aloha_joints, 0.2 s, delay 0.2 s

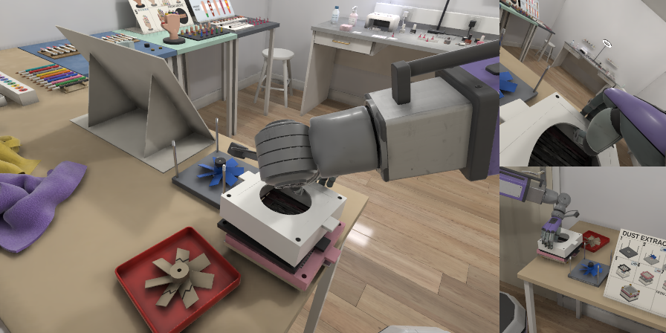R joints -26 71 59 -46 -97 124, 525 68 853, 4 -26 -96, -4 -97 26, 15, tips 17 38 119, 21 70 122, 5 66 123, -12 67 119, -28 68 108. Torso joints 695. Base. Camera 391 517 1216, 40 -71 -58, -85 -52 5
[-0.462, 1.235, 0.059, -0.796, -1.692, 2.173, 0.16, 0.017, 0.038, 0.119, 0.021, 0.070, 0.122, 0.005, 0.066, 0.123, -0.012, 0.067, 0.119, -0.028, 0.068, 0.108, 0.695, 0.000, 0.000, 0.000]

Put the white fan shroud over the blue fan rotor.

[-0.478, 1.218, 0.067, -0.844, -1.727, 2.188, 0.00, 0.017, 0.060, 0.109, 0.020, 0.057, 0.120, 0.005, 0.047, 0.116, -0.012, 0.066, 0.118, -0.028, 0.069, 0.108, 0.695, 0.000, 0.000, 0.000]
